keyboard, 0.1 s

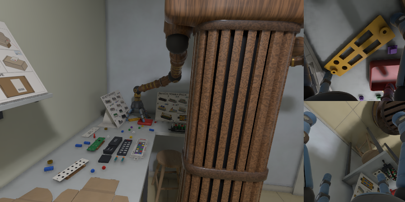R 751 266 1224, 0 100 0, -100 0 9, 195, tips 0 -110 179, 109 0 179, 0 109 179, -109 0 179. L -127 537 1543, 0 100 0, 86 0 51, 191, tips 0 105 178, 144 0 160, 0 -105 179, -144 0 160. Base. Camera 553, 1 23 97, 100 -4 0

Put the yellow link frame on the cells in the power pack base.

L> x14 thumb 0 -6 1 middle -1 3 1
